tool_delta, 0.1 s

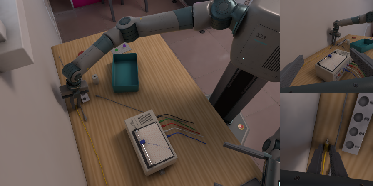R -357 928 524, -20 97 -11, 86 23 46, 19. L 267 661 150, -89 16 42, 41 -6 91, 128. Base. Camera 948, -1 84 55, 100 1 0

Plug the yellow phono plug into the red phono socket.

R501500507500500500500 L500500500500500500500 B500500500
